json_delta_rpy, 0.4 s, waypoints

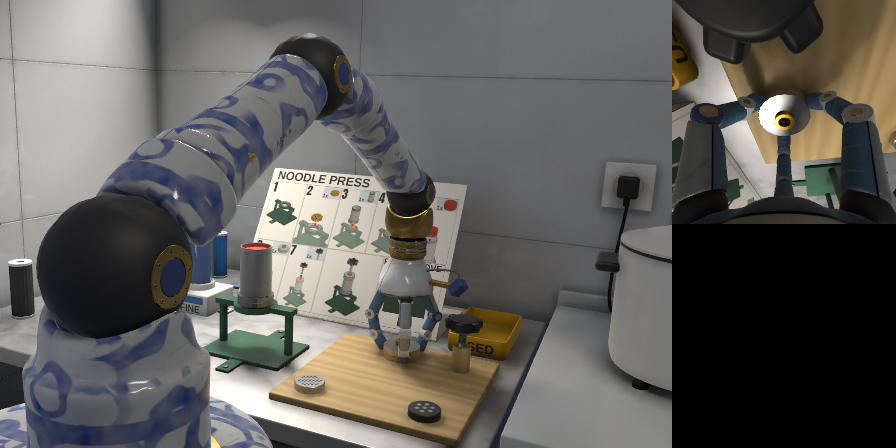R 640 -57 810, -1 0 -100, -76 65 0, 53, tips 0 -34 146, 30 17 146, -30 17 146. Base. Camera -317 -340 1202, 90 38 -19, 40 -92 4

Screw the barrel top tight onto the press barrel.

{"arm": {"position": {"x": -0.3, "y": 0.3, "z": 12.6}, "grip": 0.27, "thumb": {"thumb_x": 0.0, "thumb_y": 13.3, "thumb_z": -4.2}, "index": {"index_x": -17.2, "index_y": -10.1, "index_z": -6.3}, "middle": {"middle_x": 16.0, "middle_y": -9.4, "middle_z": -6.2}}, "base": {"forward": 0.4, "left": 0.2, "turn_left": 0.0}}
